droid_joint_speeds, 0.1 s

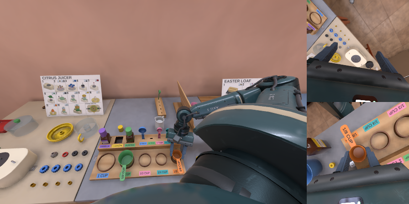R joints 68 91 -103 132 -88 63 -92, 205 -294 61, -25 32 -92, 81 59 -1, 44. L joints 127 60 -101 96 -68 110 -142, 420 332 401, -1 0 -100, 0 100 0, 110. Torso joints 485. Base. Head -40 38. Camera 96 -55 566, 61 -50 -61, -64 -77 0

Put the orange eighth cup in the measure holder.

[-0.02, 0.00, -0.02, -0.04, 0.00, -0.03, -0.05, 0.69, 0.01, 0.01, 0.00, 0.01, 0.00, 0.00, 0.01, 0.00, 0.000, 0.000, 0.000, 0.00, 0.00, 0.00]
